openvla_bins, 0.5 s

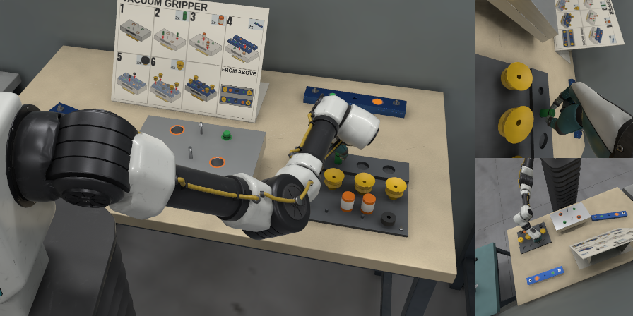R 245 -13 1319, 37 49 79, -57 -55 61, 4, tips 15 34 124, 15 61 125, 7 44 71, -10 40 62, -21 40 56. Base. Camera 938, -1 -73 -68

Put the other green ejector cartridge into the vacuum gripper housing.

125 119 120 129 127 127 0 128 128 128 128 128 128 128 128 124 128 129 125 128 128 126 128 128 128
